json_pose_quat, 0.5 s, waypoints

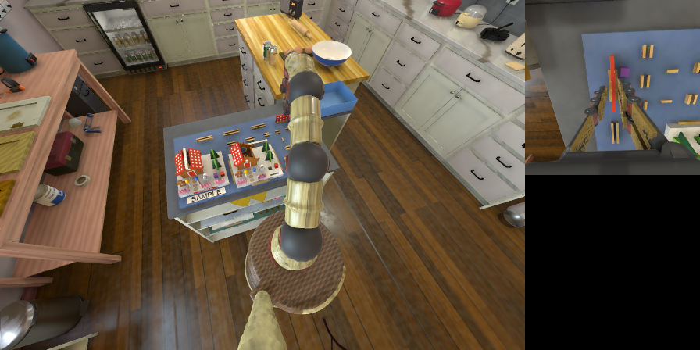R 632 -511 105, -1 0 -100, -94 35 1, 22. Base. Camera 32 143 837, 39 -31 -87, -62 -79 0
{"arm": {"position": [0.632, -0.511, 0.105], "rotation": [0.002, 0.572, -0.820, -0.002], "gripper": 0.022}, "base": [0.000, 0.000, 0.000]}

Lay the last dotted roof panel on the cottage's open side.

{"arm": {"position": [0.631, -0.509, 0.078], "rotation": [0.002, 0.564, -0.826, -0.005], "gripper": 0.000}, "base": [0.000, -0.001, 0.000]}
